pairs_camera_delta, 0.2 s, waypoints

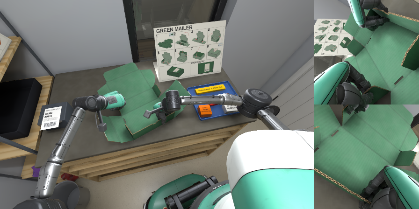R 21 80 721, 13 74 66, -47 -54 70, 0, tips 14 30 122, 20 43 123, 4 45 123, -12 47 122, -28 49 109. L -193 15 717, -18 24 95, -87 41 -27, 0, tips 15 -38 123, 21 -50 125, 4 -51 124, -13 -50 122, -28 -49 109. Base. Camera 679, 1 -55 -84

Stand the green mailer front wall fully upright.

R: position x=+1 y=+7 z=+6 rotation rx=-0.5 ry=+0.6 rz=-0.4 thumb thumb_x=+4 thumb_y=+24 thumb_z=-9 index index_x=-2 index_y=-15 index_z=-8 middle middle_x=+1 middle_y=-5 middle_z=-3 little little_x=+0 little_y=+0 little_z=+0 | L: position x=+4 y=+9 z=-1 rotation rx=+7.9 ry=-3.6 rz=+2.4 grip=+1 thumb thumb_x=+5 thumb_y=-31 thumb_z=-16 index index_x=-1 index_y=+18 index_z=-9 middle middle_x=+1 middle_y=+6 middle_z=-4 ring ring_x=+1 ring_y=+6 ring_z=-3 little little_x=+0 little_y=+0 little_z=+0
